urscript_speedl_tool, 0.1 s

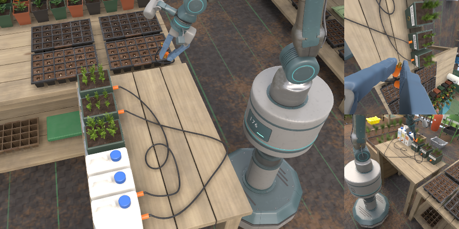R -29 802 979, -41 91 -1, -89 -40 24, 13. Base. Camera 1973, 0 76 65, 100 0 0

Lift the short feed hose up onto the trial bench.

speedl(in_tool([-0.005, -0.011, -0.014, 0.00, 0.00, 0.00]), a=5)
rq_move(255)
set_base([0.004, -0.005, 0.00])
